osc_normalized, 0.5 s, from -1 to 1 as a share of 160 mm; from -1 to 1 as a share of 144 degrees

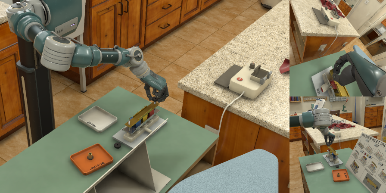R 539 71 971, -1 1 -100, 82 57 0, 18, tips 15 30 124, 24 62 125, 6 63 125, -10 43 56, -22 42 50. Base. Camera 1312 -1154 2045, -45 67 -59, 81 59 5

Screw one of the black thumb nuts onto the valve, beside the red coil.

[0.001, 0.000, -0.047, 0.000, 0.000, 0.000, 0.94, 0.000, 0.000, 0.000, 0.000, 0.000, 0.000, 0.000, 0.000, 0.000, 0.000, 0.000, 0.000, 0.000, 0.000, 0.000, 0.000, 0.000, 0.000]
